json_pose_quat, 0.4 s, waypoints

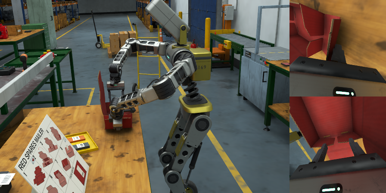R 431 -130 888, 1 0 -100, 100 1 1, 70. L 425 205 838, 1 -55 -84, 0 84 -55, 0. Base. Camera 391 1756 1514, -7 -95 -31, -100 9 -3
{"right": {"position": [0.431, -0.130, 0.888], "rotation": [0.003, 0.703, 0.711, 0.003], "gripper": 0.070}, "left": {"position": [0.425, 0.205, 0.838], "rotation": [0.003, 0.000, 0.958, -0.286], "gripper": 0.000}, "base": [0.000, 0.000, 0.000]}

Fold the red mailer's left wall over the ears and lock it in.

{"right": {"position": [0.430, -0.130, 0.878], "rotation": [0.000, 0.704, 0.710, 0.001], "gripper": 0.072}, "left": {"position": [0.426, 0.173, 0.874], "rotation": [0.000, 0.002, 0.990, -0.144]}, "base": [0.000, 0.000, 0.001]}
